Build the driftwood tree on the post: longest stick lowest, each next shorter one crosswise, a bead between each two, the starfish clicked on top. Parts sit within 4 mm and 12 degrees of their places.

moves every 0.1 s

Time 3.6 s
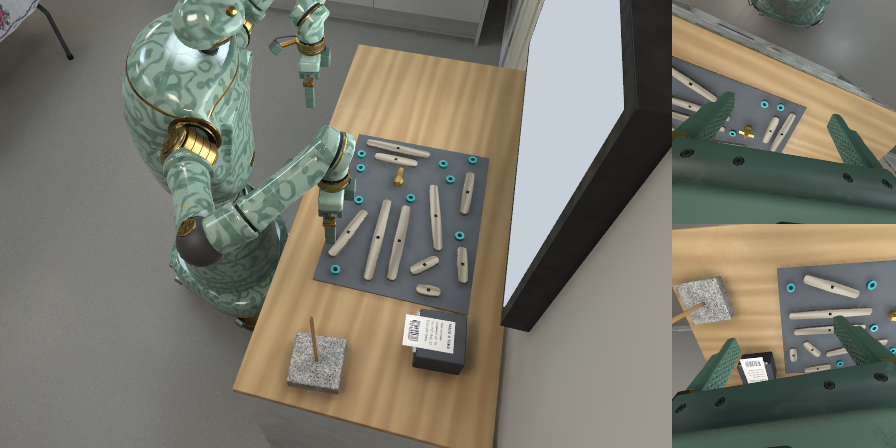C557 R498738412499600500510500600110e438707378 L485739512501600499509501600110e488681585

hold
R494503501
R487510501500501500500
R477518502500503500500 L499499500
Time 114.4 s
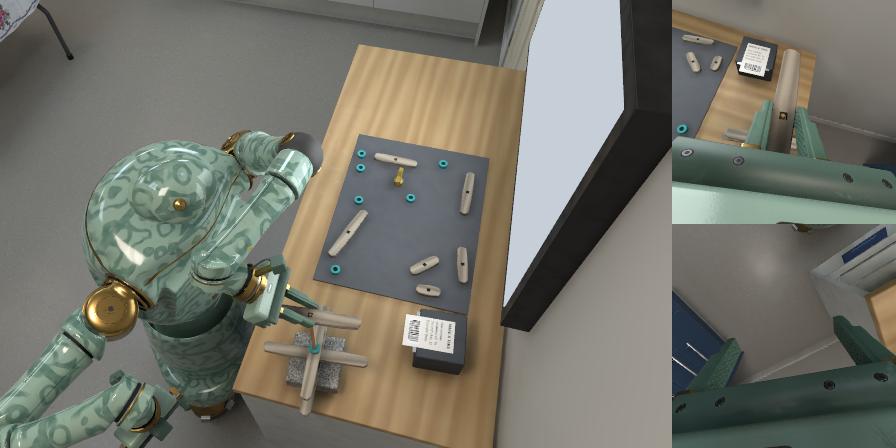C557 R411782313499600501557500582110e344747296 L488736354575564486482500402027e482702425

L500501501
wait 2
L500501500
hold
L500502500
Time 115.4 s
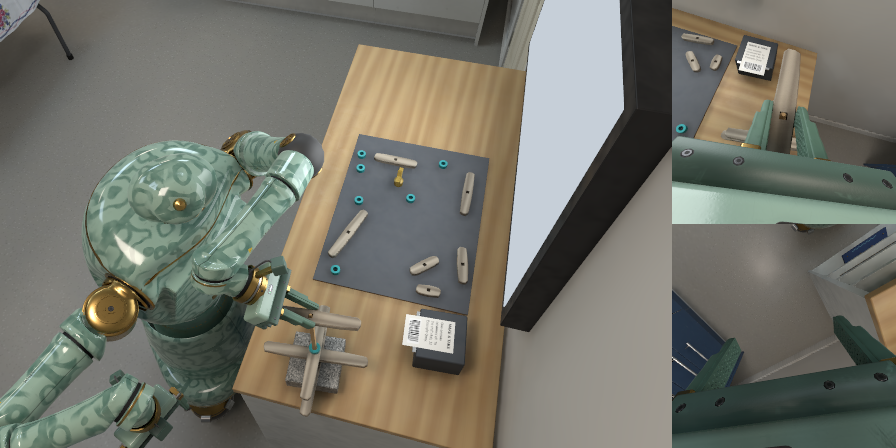C557 R411782313499600501557500582110e344747296 L488737354575565486482500402027e482702425

L499530501e505508495
L500542500e509515492
L500548500e508517490
L499549501e508518490
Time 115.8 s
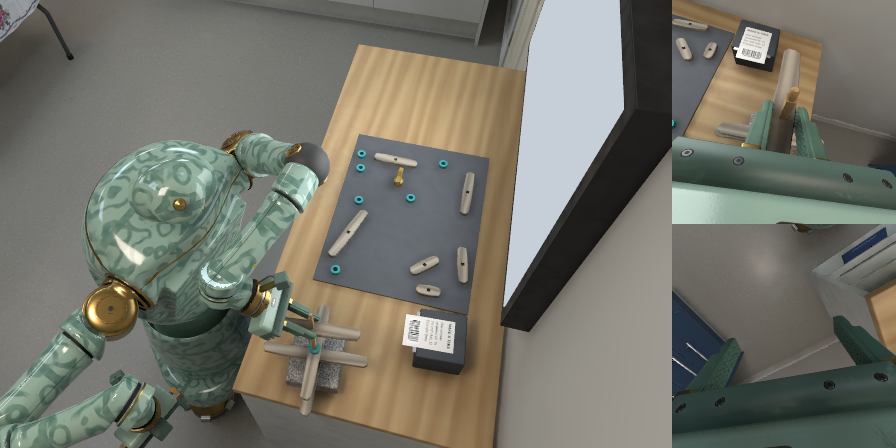C557 R411782313499600501557500582110e344747296 L488753354576564486482500402027e485708422

L499548501
L499544501
L499538501
L499527500e500510493
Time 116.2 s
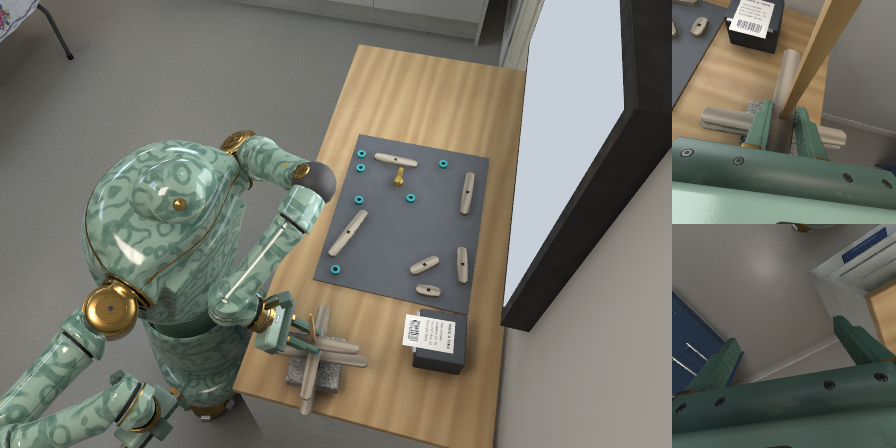C557 R411782313499600501557500582110e344746296 L488772354575564486482500402027e488717417

L500518501e498505495
L499508501e500503498
Le500500500
hold
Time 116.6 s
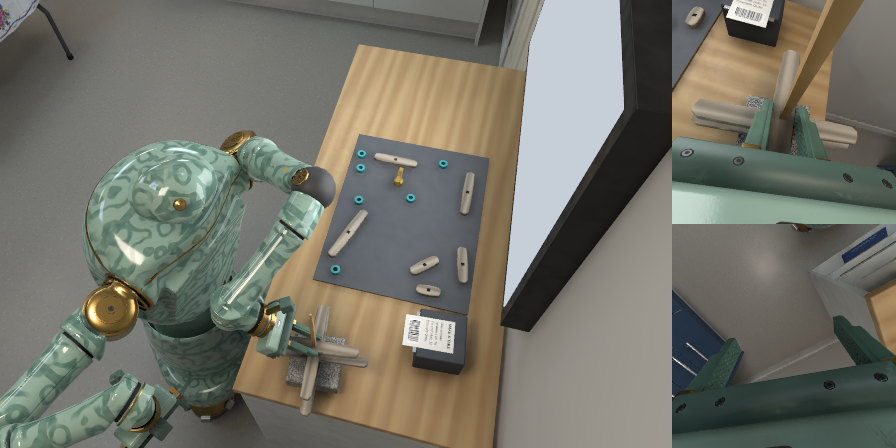C557 R411782313499600501557500582110e344747296 L488777354576564486482500402027e488717416

hold
L500500500500500500500
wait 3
L500500500500500500513
hold
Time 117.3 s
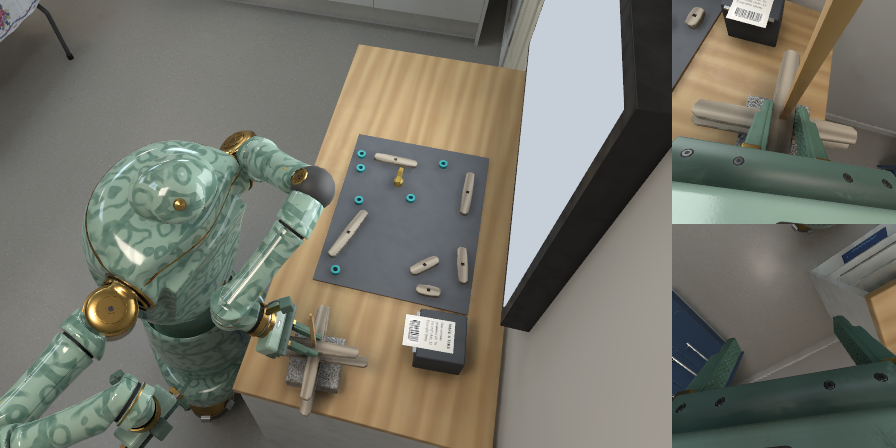C557 R411782313499600501557500582110e344747296 L488777354576564486482500402028e488717416

hold
hold
hold
hold
L488492503500500501500
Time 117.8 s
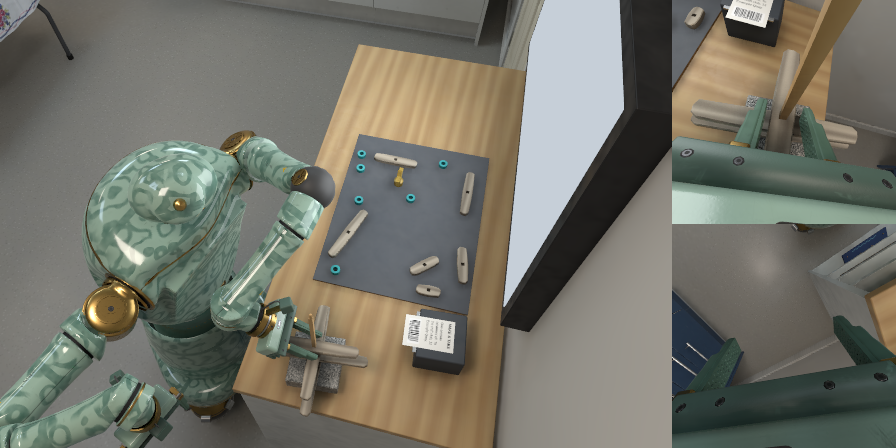C557 R411782313499600501557500582110e344747296 L488777354576564486482500402040e488717416

L479484507
L485481519
L500484531500501500500
L519492538500502500500
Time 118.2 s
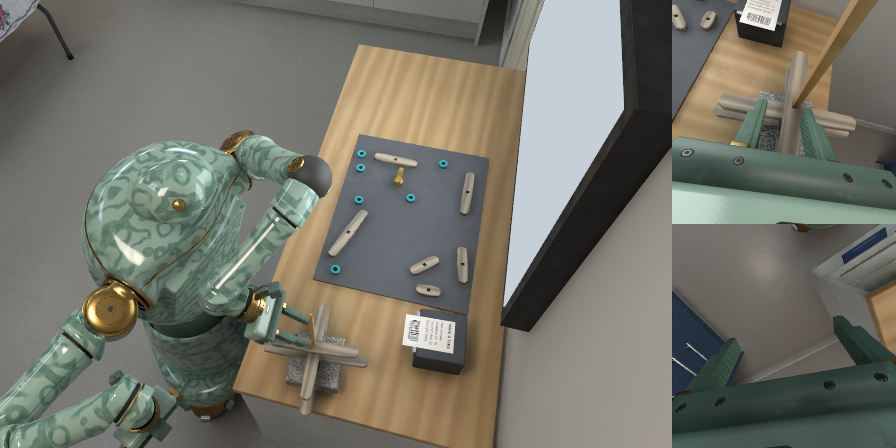C557 R411782313499600501557500582110e344747296 L483770361575564485481500402040e488711421

L532499539501504500500
L537503539501505500500
L538504539500506500500
L538504539500507500500
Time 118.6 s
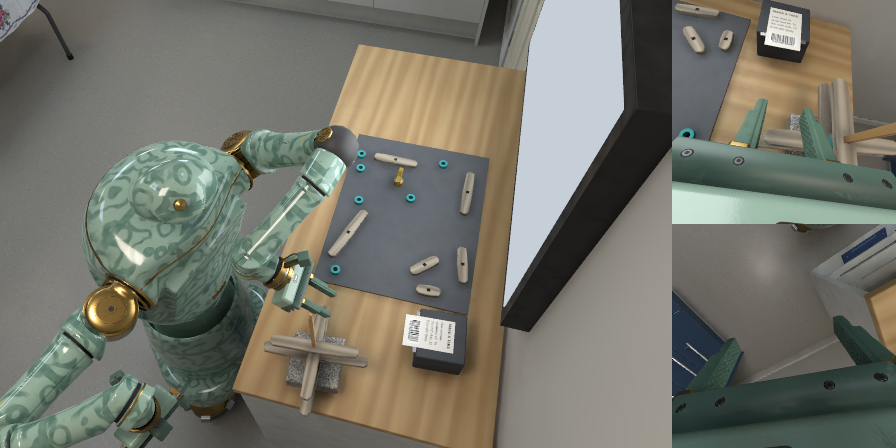C557 R411782313499600501557500582110e344747296 L498771378574564480474500403040e502711441

L538504539501507500500
L536504539501507500500
L535504540500507500500
L535504540500507500500
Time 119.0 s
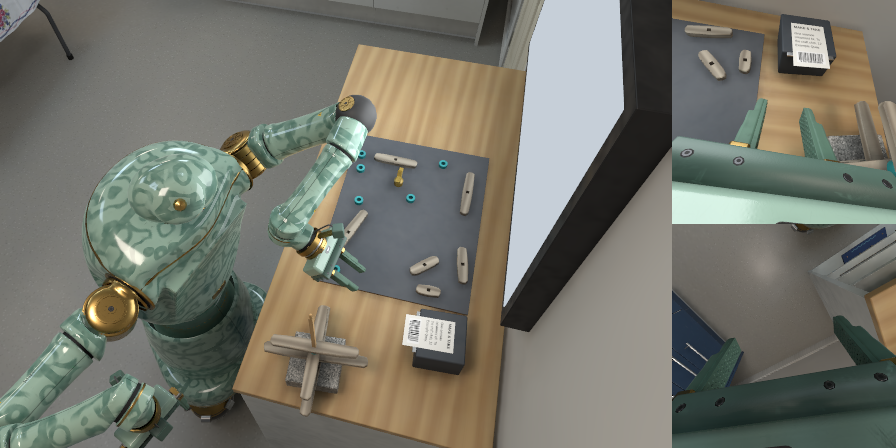C557 R411782313499600501557499582110e344747296 L514772394571564472463500407040e511716469

L535504541500507500500
L534504541500507500500
L533504541500507500500
L532504542500507500500
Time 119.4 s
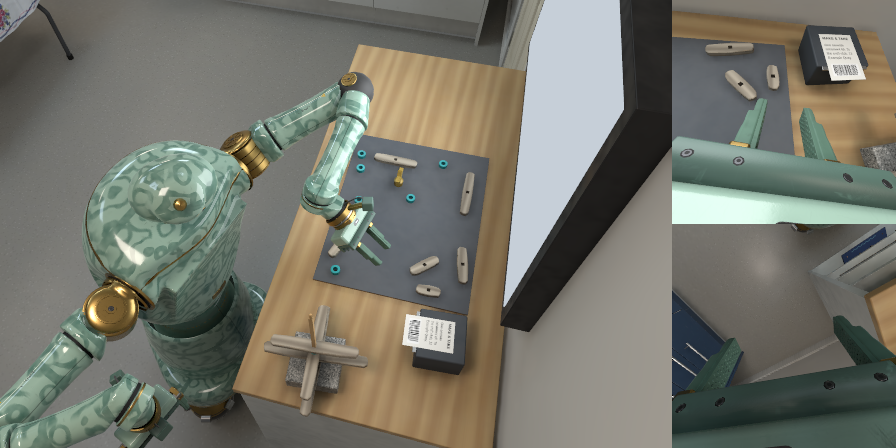C557 R411782313499600501557500582110e344747296 L529774411568564464453500412040e510729500

L531504543500507500500
L531504544500507500500
L531504544500507500500
L530504544500507500500
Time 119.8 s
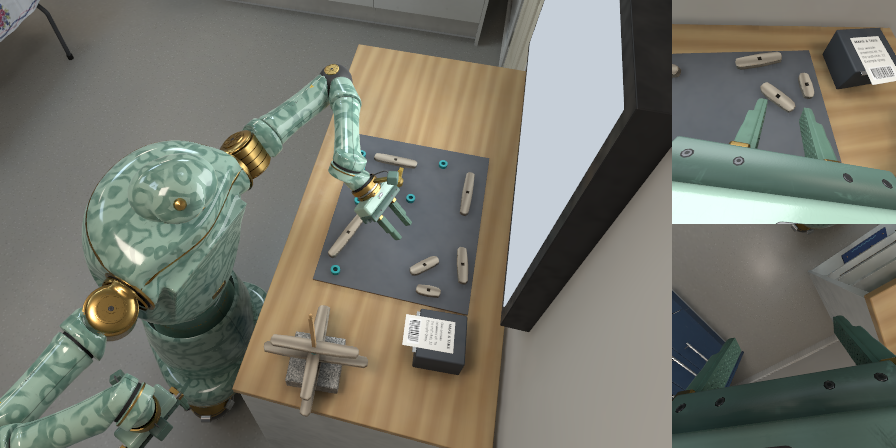C557 R411782313499600501557500582110e344747296 L543776430563565457443500418040e497744525

L529504545500508500500
L528504545500508500500
L527504546500507500500
L526505546500507500500
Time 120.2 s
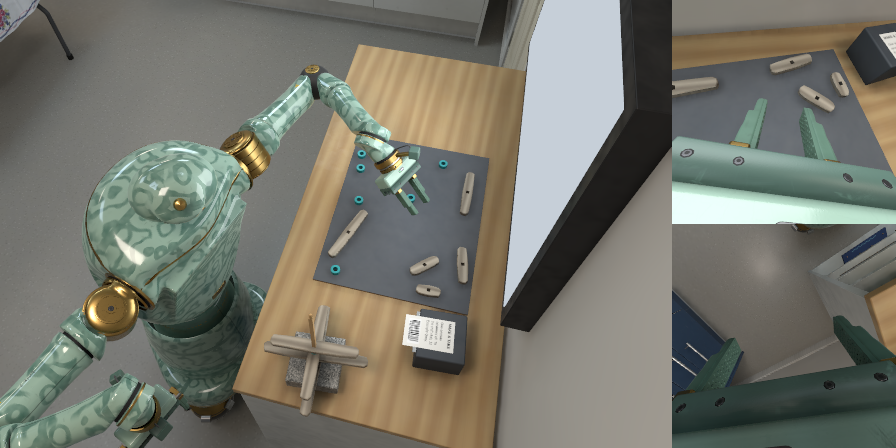C557 R411782313499600501557500582110e344747296 L555778449558565450435500424040e484755536

L525505547500507499500e482514508
L524505547500507499500e487513506
L523504547500508500500e492509503
L522505548501508500500
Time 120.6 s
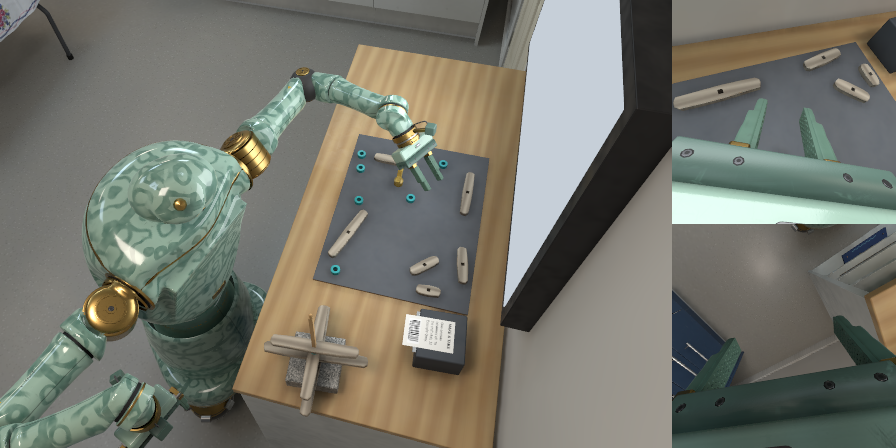C557 R411782313499600501557500582110e344747296 L566780469552564444427499432040e478760539

L521504549501508500500
L520506550500507500500
L519507549500507500500
L517512545501505499500
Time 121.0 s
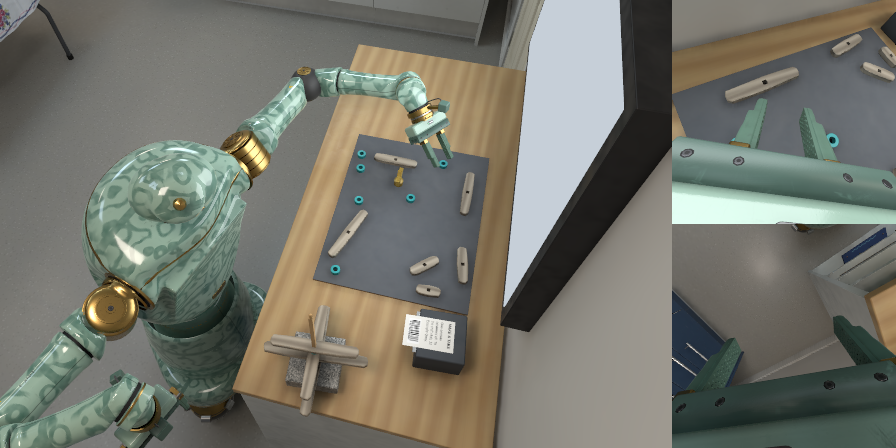C557 R411782313499600501557500582110e344746296 L575783490545564438419499441040e479758538

L515518539501503499500
L510521527
L505521515501501500500
L502513506
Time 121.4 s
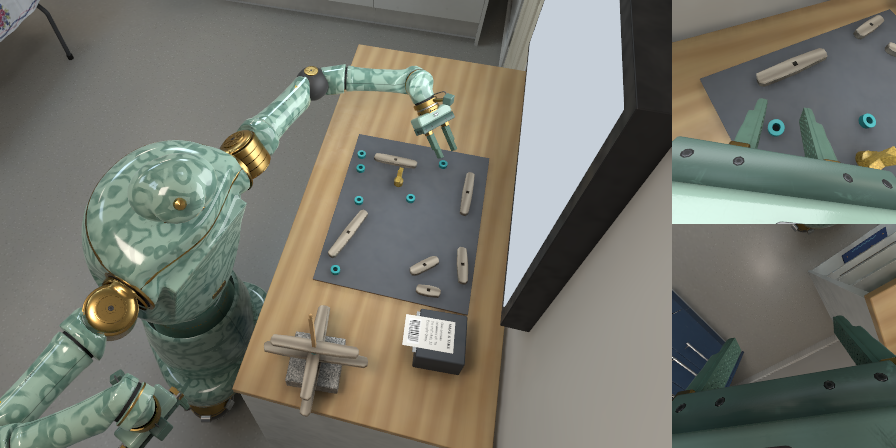C557 R411782313499600501557500582110e344746296 L579791502543564437417500444040e483756536

hold
hold
hold
L499512499
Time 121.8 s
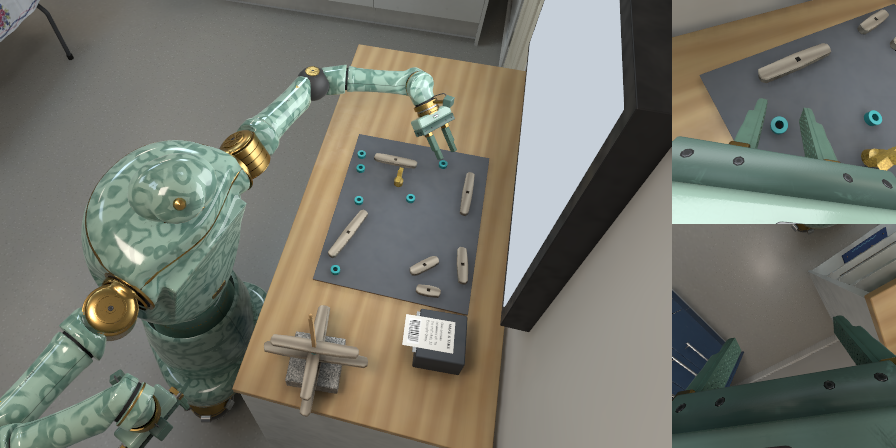C557 R411782313499600501557500582110e344746296 L580793502543564437417500444040e483756536

L498525498
L498527499
L499520500
L500511501
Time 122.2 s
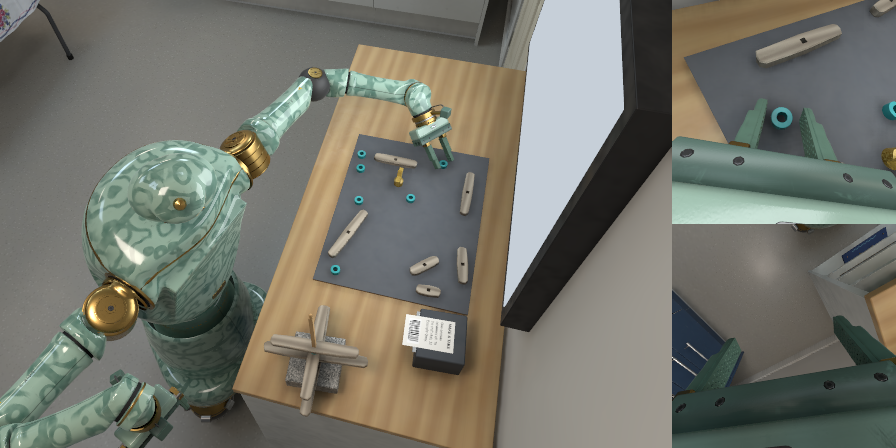C557 R411782313499600501557500582110e344746296 L579803502543564437417500444040e484756536

hold
L499500500
hold
hold
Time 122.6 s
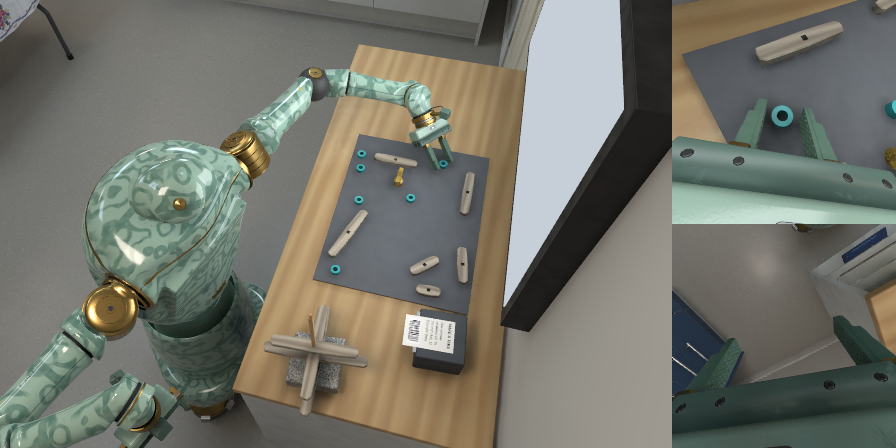C557 R411782313499600501557500582110e344746296 L579803502543564437417500444040e484756536

L500499500500500500460
hold
hold
hold
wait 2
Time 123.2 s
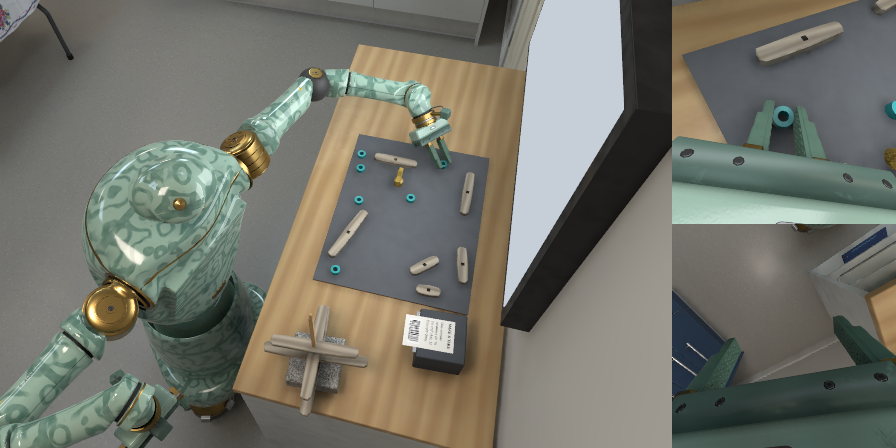C557 R411782313499600501557500582110e344746296 L579803502543565437417500444024e484756536

L498486497
L495471492
L488462481500502500500
L482461470500504500500
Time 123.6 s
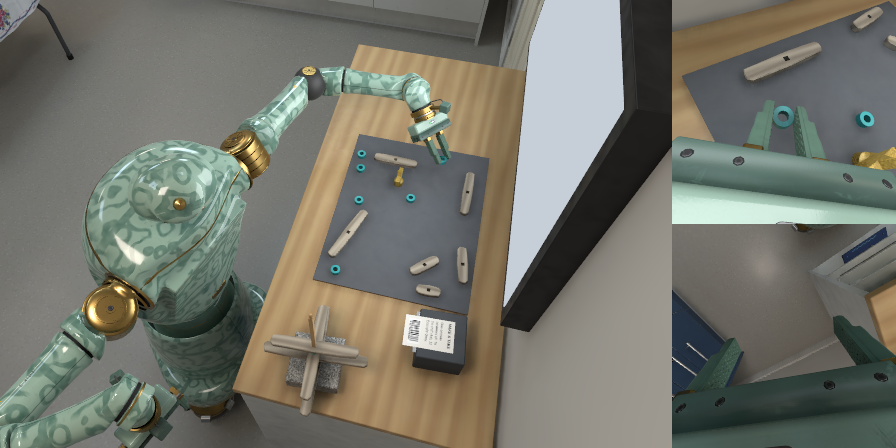C557 R411782313499600501557500582110e344746296 L576791496542565436417500445024e481757537

L477465461500508500500
L473471457499511500500
L471475454499513500500
L471477453499514500500
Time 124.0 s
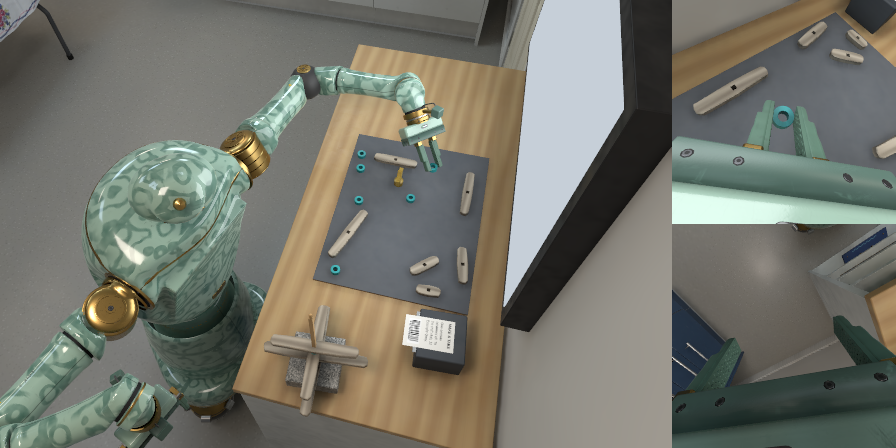C557 R411782313499600501557500582110e344746296 L564779478532565431409501458024e479757539

L470477452499514501500
L470477452499514501500
L470477452499514500500
L471478453499514500500
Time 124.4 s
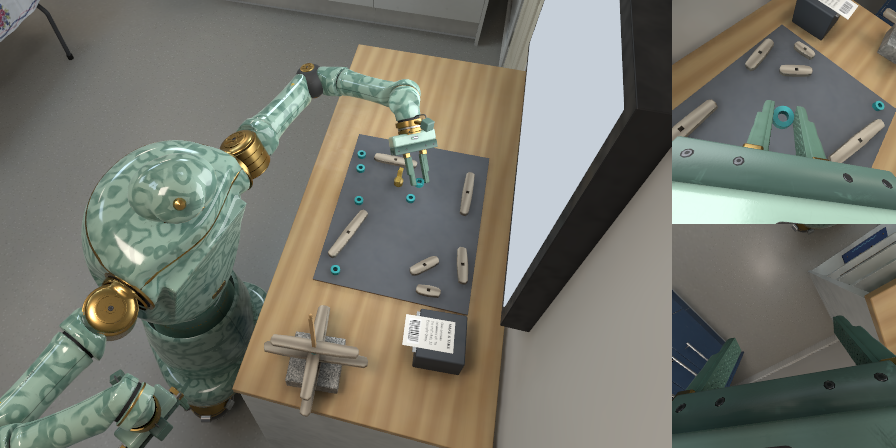C557 R411782313499600501557500582110e344746296 L552770458518564426403501477024e482754537

L471478453500514500500
L471477453500514501500
L471477454499514501500
Re500500501 L470477454499514500500e520483483
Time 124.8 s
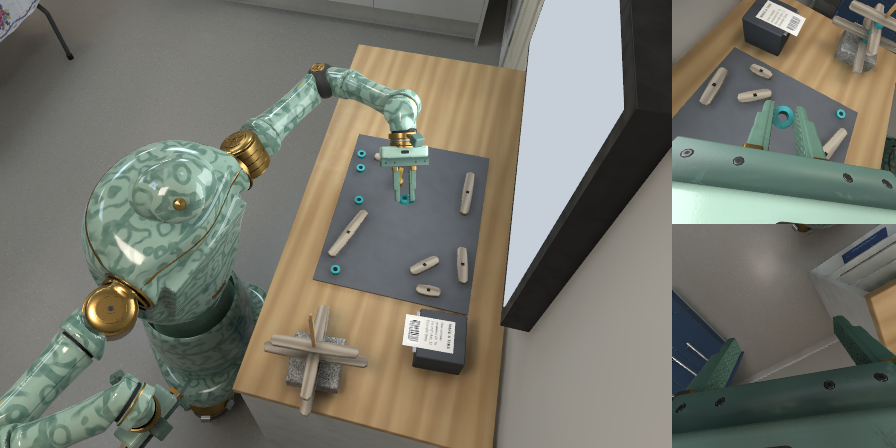C557 R411782313499600501557500582110e344746296 L539760438502565424400500498024e490749531

L471477454499514500500e521480480
L471477455499514500500e520478477
L471478455499513500500
L471477455500513500500
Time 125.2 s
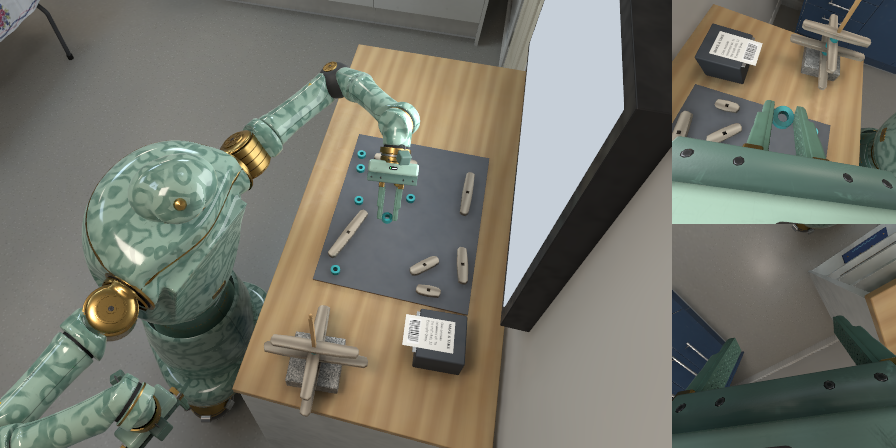C557 R411782313499600501557500582110e344747296 L527751418487565425402500518024e499740521

L472477455500513500500
L472478454499513500500
L472478455499513500500
L471477455499513500500e515479458
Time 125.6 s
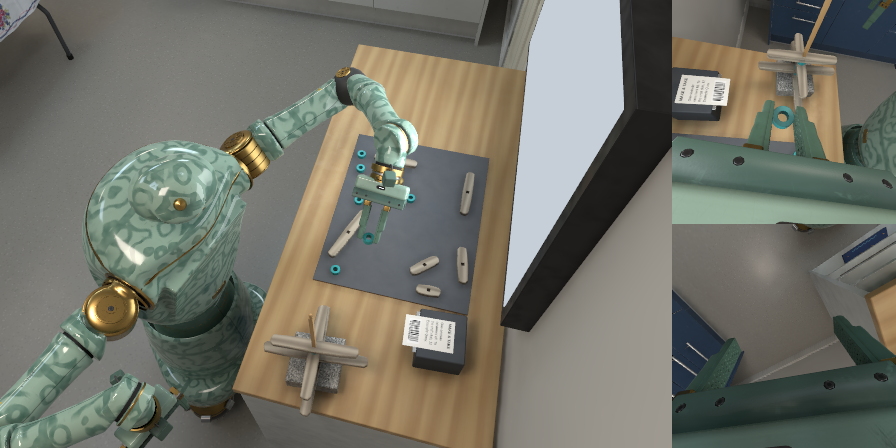C557 R411782313499600501557500582110e344747296 L514741399472565429407500537024e508731505

L471477455499513500500e512478455
L471478455499513500500e509479453
L472478455499513500500
L472478455499513500500
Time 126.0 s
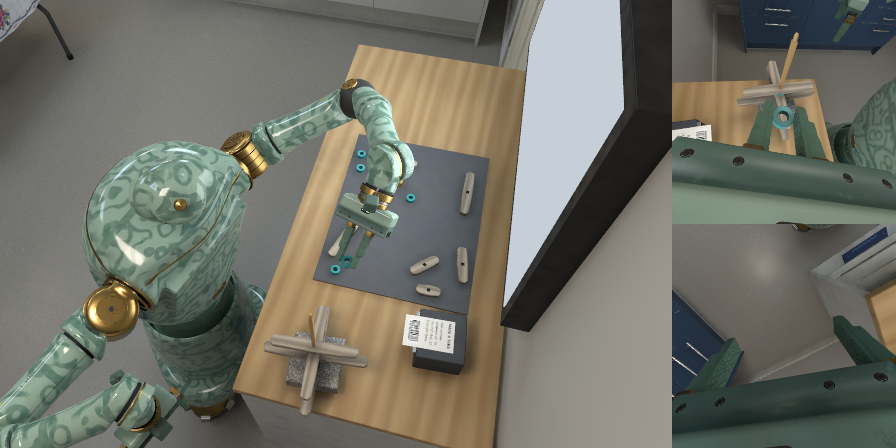C557 R411782313499600501557500582110e344747296 L502732379458565436416500554024e512721485

L471481455499511500500
L471485454499508500500
L472491456499505500500
L475498461e493492461
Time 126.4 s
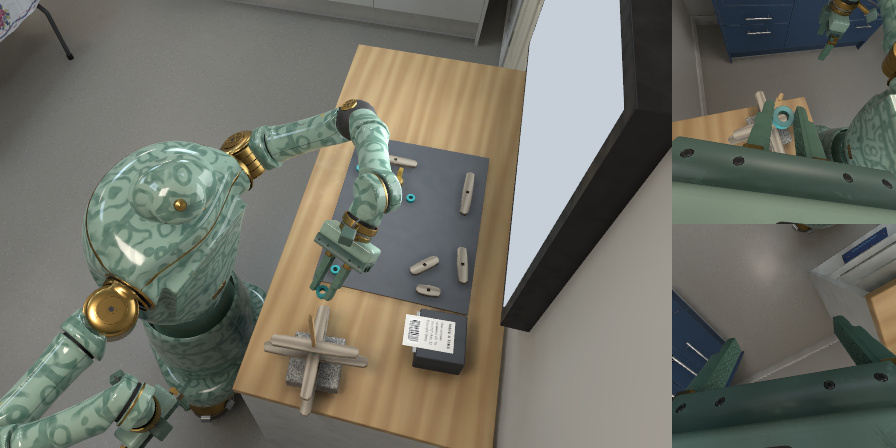C557 R411782313499600501557500582110e344747296 L490727360451565441423500564024e511716462

L482507472500501500500e495498477
L490512484e499503489
L497510493e501504496
hold
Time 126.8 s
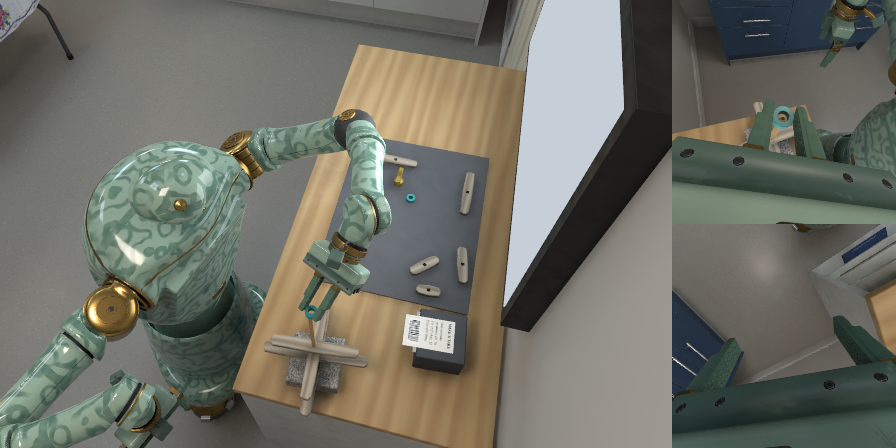C557 R412782313499600501557500582110e344747296 L486731353451565442423500564024e510716455

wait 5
L500500501
hold
hold
hold
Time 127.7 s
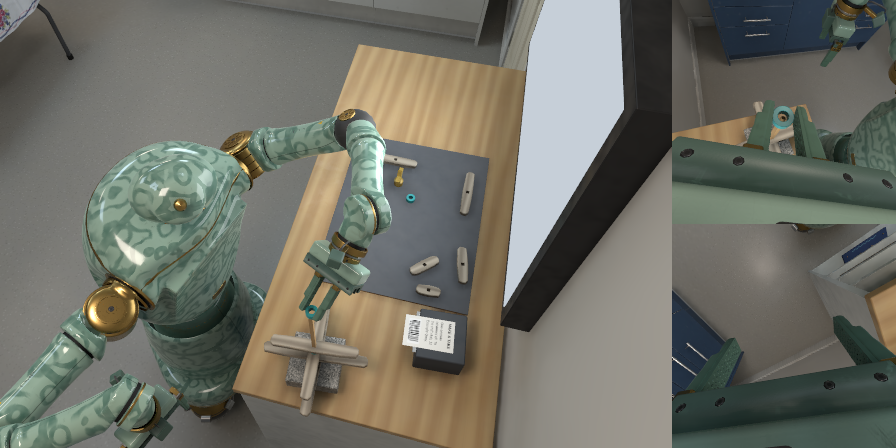C557 R411782313499600501557500582110e344747296 L486731354451565442423500564024e510716455

L498501500
L497504500
L497509500
L498511500
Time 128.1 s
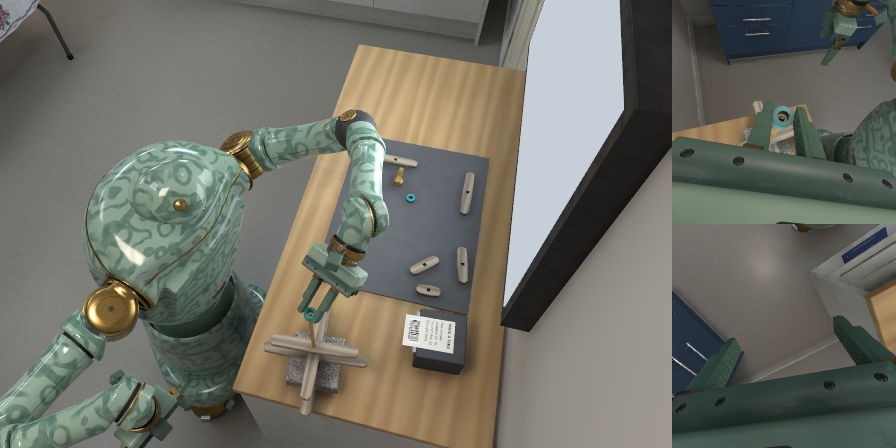C557 R411782313499600501557500582110e344747296 L485734353451565441423500564024e511717455

L499508500
hold
L500501501
hold
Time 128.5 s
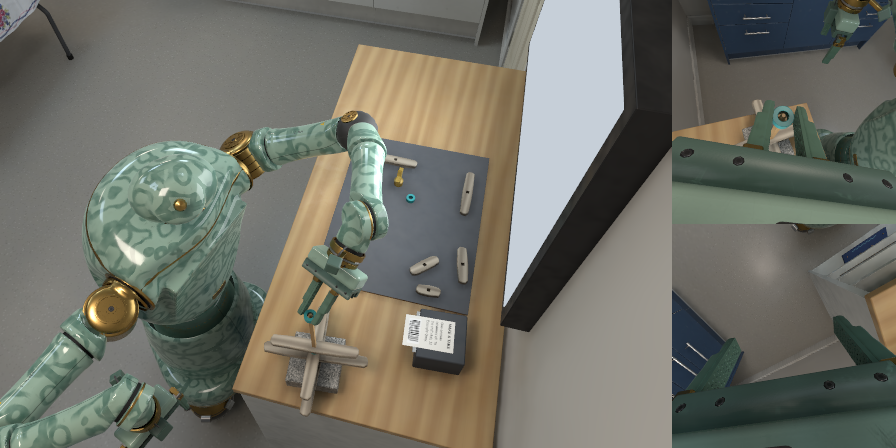C557 R411782313499600501557500582110e344747296 L485736353451565441423500564024e511718456

L500501500
L499502500
hold
hold
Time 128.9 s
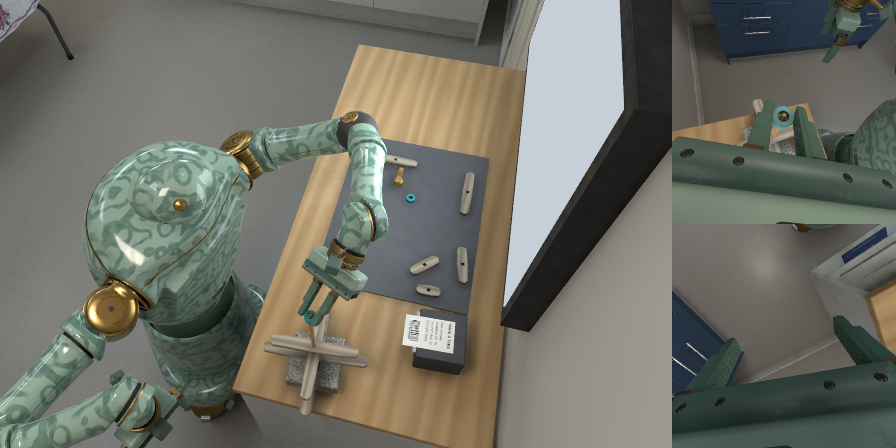C557 R411782313499600501557500582110e344747296 L485736353451565441423500564024e512719456

hold
L499513501
L499528501
L500539500
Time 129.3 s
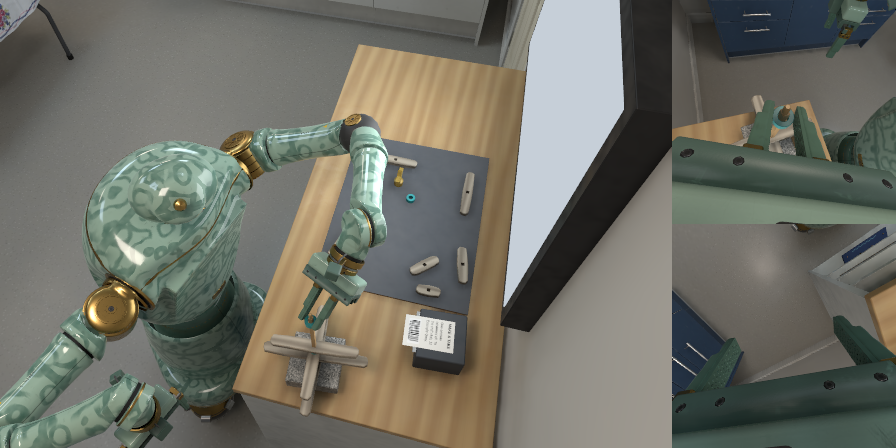C557 R411782313499600501557500582110e344747296 L485744353451565441423500564024e513722457

L500544500
L499546501
L499545501e507520502
L500540501e505516502
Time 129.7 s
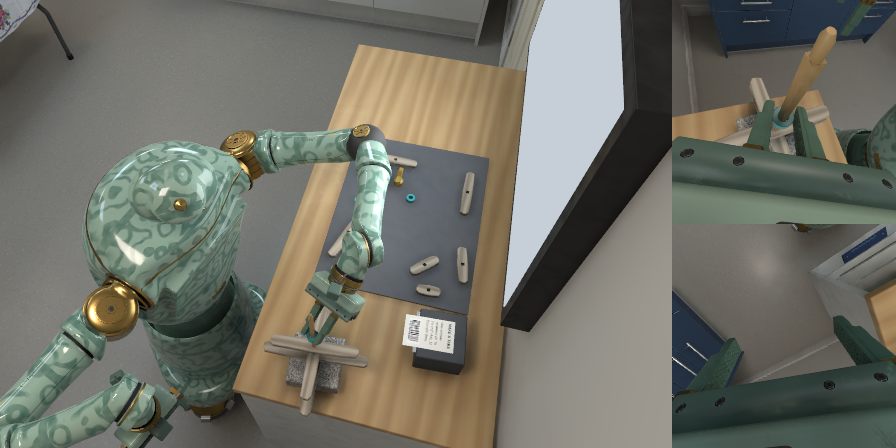C557 R411782313499600501557500582110e344747296 L485763353451565441423500564024e517731458

L500533500e504514501
L499525501
L499517501500500500500
L500508500
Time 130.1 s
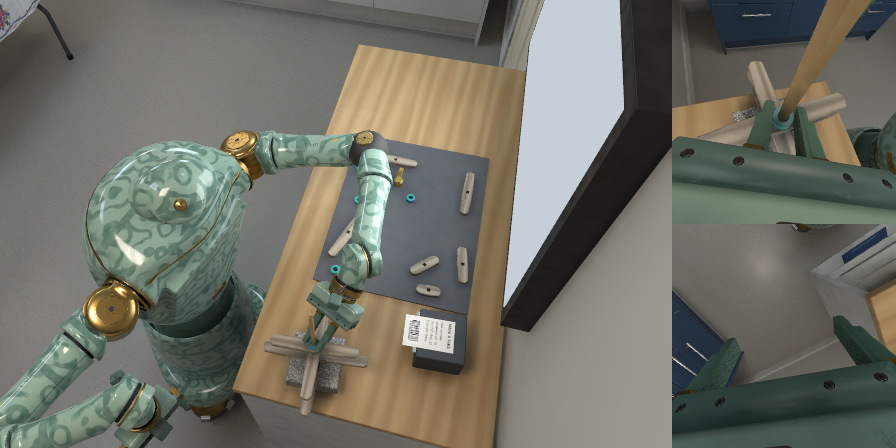C557 R411782313499600501557500582110e344747296 L485773353451564441423500564024e518736458

hold
hold
hold
L500500500
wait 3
L500500500500500500516
